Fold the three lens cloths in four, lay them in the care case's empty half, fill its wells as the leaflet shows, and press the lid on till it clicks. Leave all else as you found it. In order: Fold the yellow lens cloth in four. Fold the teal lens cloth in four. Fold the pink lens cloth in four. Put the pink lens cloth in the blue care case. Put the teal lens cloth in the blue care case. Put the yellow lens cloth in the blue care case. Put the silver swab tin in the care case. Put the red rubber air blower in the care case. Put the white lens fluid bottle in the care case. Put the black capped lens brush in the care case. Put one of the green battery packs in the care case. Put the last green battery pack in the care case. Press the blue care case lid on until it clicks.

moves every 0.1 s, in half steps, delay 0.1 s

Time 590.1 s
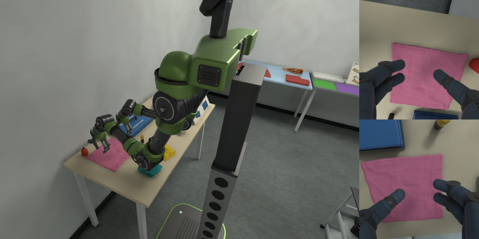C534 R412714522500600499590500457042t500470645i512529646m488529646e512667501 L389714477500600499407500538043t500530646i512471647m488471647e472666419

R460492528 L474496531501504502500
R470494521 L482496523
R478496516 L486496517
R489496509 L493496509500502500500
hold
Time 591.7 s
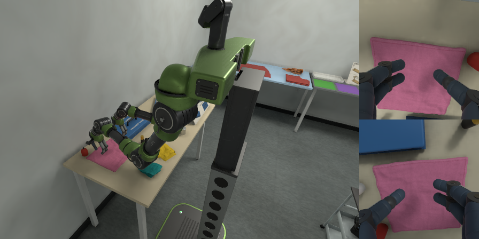C534 R404728528500600500590500457042t500470645i512529646m488529646e505675503 L383728484500600500408500540043t500530646i512471647m488471647e467675423

R502548499e496548500 L502546499e496548502
R502548499e496548500 L502546499e496548502
R502548499e496548500 L502548499e496548502
R502546499e496548500 L502546499e496548502
R502536499e494548501 L502538499e496548502
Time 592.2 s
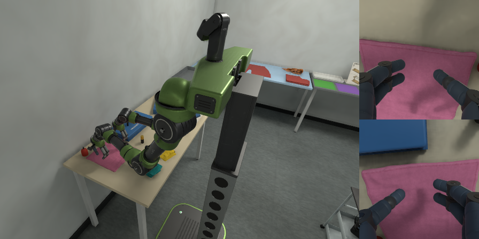C534 R404738528500600500590500457042t500470645i512529646m488529646e505686503 L383738484500600500408500540043t500530646i512471647m488471647e467686423

R502520499e494534501 Le496534502
hold
L502500499
hold
hold
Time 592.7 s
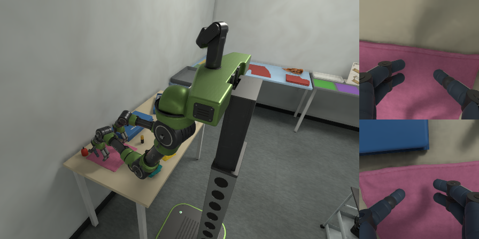C534 R404740528500600500590500457042t500470645i512529646m488529646e505691503 L383740484500600500408500540043t500530646i512471647m488471647e467691423

hold
R502508499 L501506497
R502516499 L503516497
R504526498502500499500 L503526497
R504532498 L504532498
R503532497 L502530499
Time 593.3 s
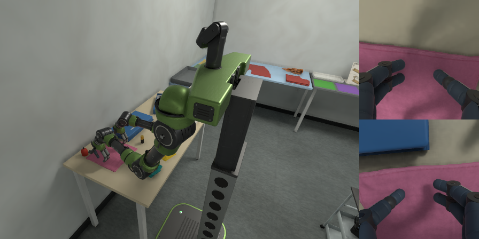C534 R404744528500600500590500457042t500470645i512529646m488529646e505691503 L384744484500600500408500540043t500530646i512471647m488471647e468691423

R501526497 L502526499
hold
R502506499 L501506497
hold
hold
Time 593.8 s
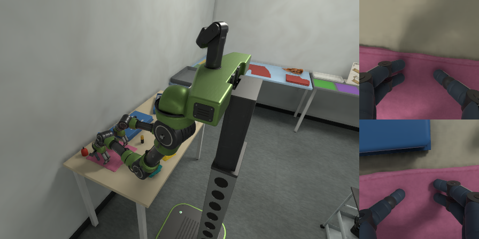C534 R404748528500600500590500457042t500470645i512529646m488529646e505691503 L384748484500600500408500540043t500530646i512471647m488471647e468691422

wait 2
R502500499 L502500499
R502504499 L502504499
R502506499 L502506499
R502506499 L502506499
R502506499 L502506499
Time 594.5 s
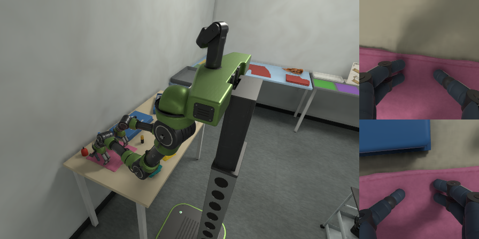C534 R404749528500600500590500457042t500470645i512529646m488529646e505691503 L384749483500600500408500540043t500530646i512471646m488471647e468691422

R502506499
hold
Rm500501501 L502506499
Ri500500501
L504506498502500499500
hold
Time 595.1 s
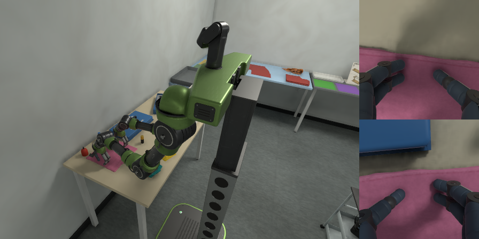C534 R404749528500600500590500457042t500470645i512529646m488529646e504691503 L384749484500600500408500540043t500530646i512471646m488471647e467691423

hold
Lt500499500
hold
Li500501501
Rt500504500i500496500m500496500 Lt500495500i500504501m500504500
Rt500505500i500495500m500495500 Lm500505500
Rt500505500i500495500 Lt500495500i500505500
R502504499t500505500i500495500m500495500 Lt500495500i500505500m500505500
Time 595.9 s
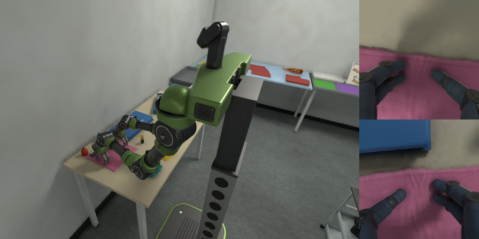C534 R404749528501600500590500457036t500474645i512526646m488526646e504691503 L384749483500600500408500540035t500526646i512474647m488474646e468691422

Rt500505500i500495500m500495500 L502506499t500495500i500505500m500505500
Rt500505500i500495500 Lt500495500i500505500m500505500
R502506499t500505500i500496500m500496500 Lt500495500i500504500m500505500
Rt500505500i500496500m500496500 Lt500495500i500504500m500505500
Rt500505500i500496500 Lt500495500i500504500m500505500
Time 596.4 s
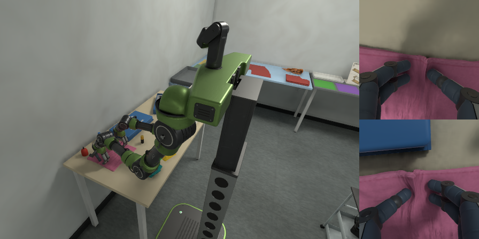C534 R404749528500600500590500457022t500481645i512520646m488520646e504691503 L384749484500600500408500540022t500519645i512480646m488481646e468691422

R502504499t500505500i500496501m500496501 Lt500496500m500505500
Rt500505500i500497501 Lt500496500i500503501m500505500
Rt500505500i500496500m500496500 Lt500496500i500503501m500505500
Rt500505500i500495500m500496500 Lt500496500i500503500m500505500
Rt500505500m500496500 Lt500496500i500504500m500505500
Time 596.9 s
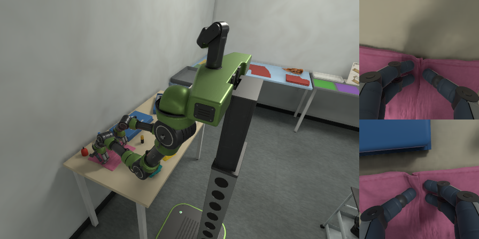C534 R404749528500600500590500457008t500489645i512514646m488514646e504691503 L384749484500600500408500540008t500512645i512486646m488489646e468691422

Rt500505500i500496500m500496500 Lt500496500i500504500m500505500
R503506501t500505500i500496501m500496501 Lt500496501i500503501m500505500
Rt500505500m500496501 Lt500496501i500503501m500505500
R504506500i500495500m500495500 Lt500495500i500504500m500505500
Rt500501499i500494500m500494500 Lt500500499i500505500m500506500
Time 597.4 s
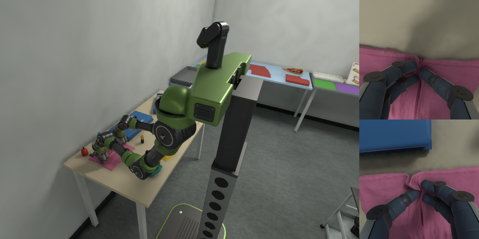C534 R404749528500600500590500457002t500492647i512511647m488511647e504691503 L384749484500600501408499540001t500508646i512489647m488493647e468691422

Ri500498499m500493499 Li500506500m500507499
R504506498m500493499 Lt500500499i500506500m500503499
R502506499t500505498i500497499m500498499 L502506499i500506499
Rt500516493i500489496m500491496 Li500504499
Rt500526486i500481491m500482491 Lt500488494i500509496m500511495
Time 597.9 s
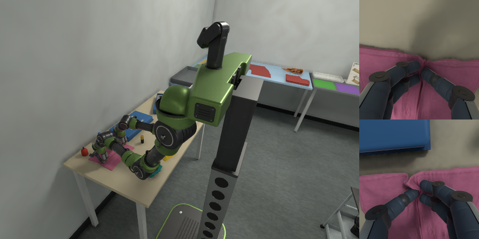C534 R404749528500600500590500457001t500490647i512509647m488507647e505691503 L384749484500600501408500540000t500511646i512494647m488495648e468691422

Rt500532479i500475487m500476487 Lt500477488i500517491m500520490
Lt500470481i500524486m500526485
Li500523487
Lm500524486
hold
L501504497
R503506501 L501506497
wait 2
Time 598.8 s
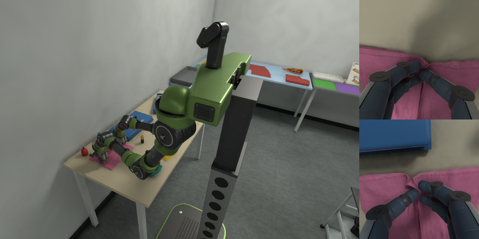C534 R404749528500600500590500457000t500492646i512507646m488507646e505691503 L384749484500600501408500540000t500509645i512495646m488497647e468691422

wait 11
R504498500 L501500497
R504490500 L501492497
R504478498 L503480497
R504466498 L506466498498498501500
R507454497t500530480 L507454497
